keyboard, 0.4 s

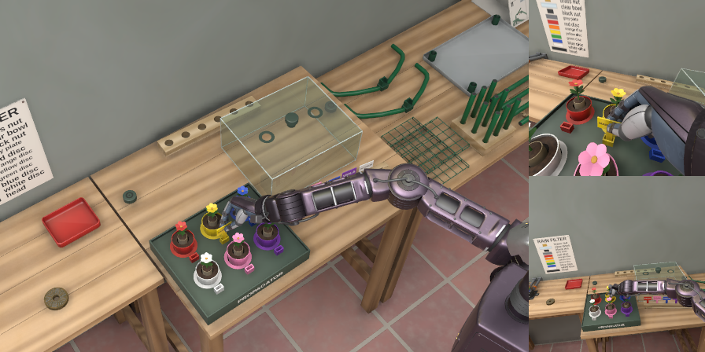R -49 1414 908, -51 82 -27, -53 -5 84, 0, tips 13 33 104, 20 43 106, 5 44 105, -8 36 47, -18 35 43. Base. Camera 1511, 2 80 60, 100 -3 0

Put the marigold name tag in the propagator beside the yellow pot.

> f3 thumb -1 -1 1
